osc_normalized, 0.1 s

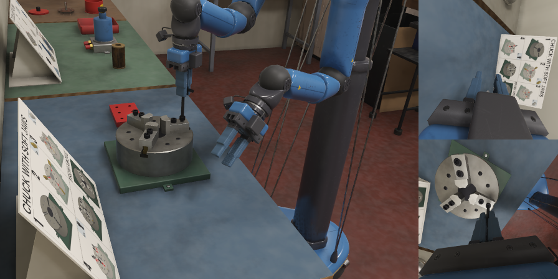R 510 183 217, 0 0 -100, -75 -66 0, 7. L 480 449 165, 66 39 -64, 70 -1 72, 30. Base. Camera 791 1251 685, -28 -83 -49, -96 29 6

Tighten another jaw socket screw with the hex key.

[-0.001, -0.006, 0.001, 0.000, 0.001, -0.332, 1.00, 0.000, 0.000, 0.000, 0.000, 0.000, 0.000, 0.37, 0.000, 0.000, 0.000]
